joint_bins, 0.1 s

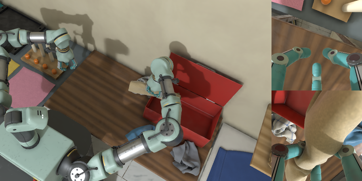R joints 124 41 -113 84 148 -110 -108, 544 -283 210, 6 0 -100, -100 -5 -6, 5, tips 0 -16 145, 9 2 145, -5 0 145. L joints 103 44 -92 103 -119 117 70, 488 226 115, 0 0 -100, 65 76 0, 26, tips 0 21 147, 18 -10 147, -19 -10 147. Torso joints 239. Base. Camera -85 -412 1232, 49 18 -85, 49 -87 10

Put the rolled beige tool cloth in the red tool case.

126 130 129 121 127 125 122 9 128 128 128 128 128 128 128 128 128 128 128 128 128 128 128 128 47 128 128 128 128 128 128 128 128 128 129 128 128 128
